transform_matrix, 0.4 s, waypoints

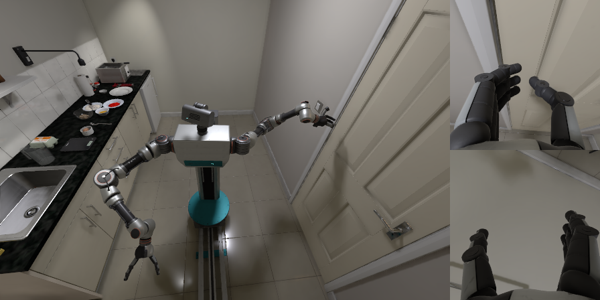R 710 -282 805, 77 -2 -64, -30 87 -39, 126, tips 0 -76 145, 23 74 146, 0 74 146, -23 74 147. L -72 896 1245, -12 95 -30, 99 13 2, 14, tips 0 16 145, 23 -15 147, 0 -15 147, -23 -15 147. Base. Camera 932 124 1910, -73 2 -68, 0 100 3
right matrix: -0.566 -0.303 0.767 0.710 -0.490 0.872 -0.017 -0.282 -0.663 -0.385 -0.642 0.805; gripper: 0.126; thumb: 0.000 -0.076 0.145; index: 0.023 0.074 0.146; middle: 0.000 0.074 0.146; ring: -0.023 0.074 0.147
left matrix: -0.061 0.991 -0.117 -0.072 0.292 0.130 0.948 0.896 0.954 0.024 -0.297 1.245; gripper: 0.014; thumb: 0.000 0.016 0.145; index: 0.023 -0.015 0.147; middle: 0.000 -0.015 0.147; ring: -0.023 -0.015 0.147
base: 0.000 0.000 0.000

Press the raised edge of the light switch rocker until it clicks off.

right matrix: -0.566 -0.303 0.767 0.710 -0.490 0.871 -0.017 -0.282 -0.663 -0.386 -0.642 0.805; ring: -0.023 0.074 0.146
left matrix: -0.092 0.977 -0.194 -0.218 0.362 0.214 0.907 0.879 0.928 0.013 -0.373 1.215; thumb: 0.000 0.016 0.144; index: 0.023 -0.014 0.147
